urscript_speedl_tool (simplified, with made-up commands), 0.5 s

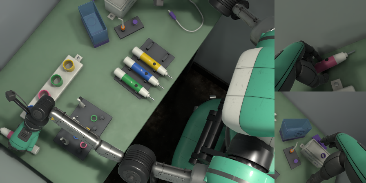R 30 1100 615, 0 100 0, -91 0 42, 96, tips 15 -12 123, 21 106 124, 4 106 125, -13 107 122, -28 104 102. L -378 1282 176, -25 96 8, 50 6 86, 23, tips 15 -20 124, 15 -73 125, 6 -43 75, -10 -40 66, -21 -39 59. Base. Camera 1309, 1 97 26, 100 -2 0

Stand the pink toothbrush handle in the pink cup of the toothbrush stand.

right: speedl(in_tool([0.000, 0.000, 0.000, 0.00, 0.00, 0.00]), a=5)
right: rq_move(0)
right: set_thumb([0.000, 0.000, 0.000])
right: set_index([0.000, 0.000, 0.000])
right: set_middle([0.000, 0.000, 0.000])
right: set_ring([0.000, 0.000, 0.000])
right: set_little([0.000, 0.000, 0.000])
left: speedl(in_tool([-0.003, -0.006, 0.016, -0.04, 0.00, -0.02]), a=5)
left: rq_move(194)
left: set_thumb([0.000, 0.000, 0.000])
left: set_index([0.000, 0.000, 0.000])
left: set_middle([0.000, 0.000, 0.000])
left: set_ring([0.000, 0.000, 0.000])
left: set_little([0.000, 0.000, 0.000])
set_base([0.000, 0.000, 0.000])
